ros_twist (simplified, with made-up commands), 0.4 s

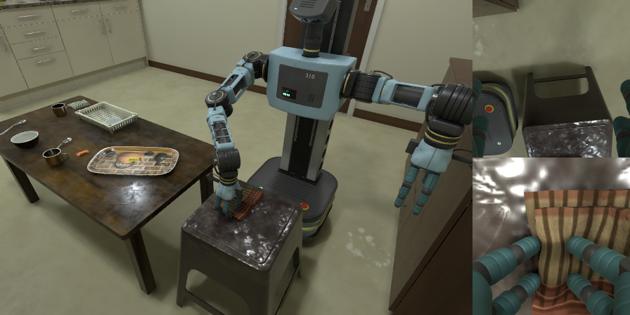R 554 -44 -10, -1 0 -100, -100 1 1, 22, tips 18 -17 131, 19 21 131, -19 22 131, -19 -18 131. L 488 446 277, 0 0 -100, 100 -9 0, 112, tips 19 66 131, 19 -66 131, -19 -66 131, -19 66 131. Camera 1128 350 705, -69 -44 -57, -54 84 1

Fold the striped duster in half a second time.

right_twist: {linear: {x: -0.001, y: 0.001, z: -0.001}, angular: {x: 0.00, y: 0.00, z: 0.00}}
right_gripper: {position: 0.007}
right_thumb: {thumb_x: 0.000, thumb_y: 0.018, thumb_z: 0.000}
right_index: {index_x: 0.000, index_y: -0.008, index_z: 0.000}
right_middle: {middle_x: 0.000, middle_y: -0.004, middle_z: 0.000}
right_ring: {ring_x: 0.000, ring_y: 0.013, ring_z: 0.000}
left_twist: {linear: {x: 0.000, y: 0.000, z: 0.000}, angular: {x: 0.00, y: 0.00, z: 0.00}}
left_gripper: {position: 0.112}
left_thumb: {thumb_x: 0.000, thumb_y: 0.000, thumb_z: 0.000}
left_index: {index_x: 0.000, index_y: 0.000, index_z: 0.000}
left_middle: {middle_x: 0.000, middle_y: 0.000, middle_z: 0.000}
left_ring: {ring_x: 0.000, ring_y: 0.000, ring_z: 0.000}
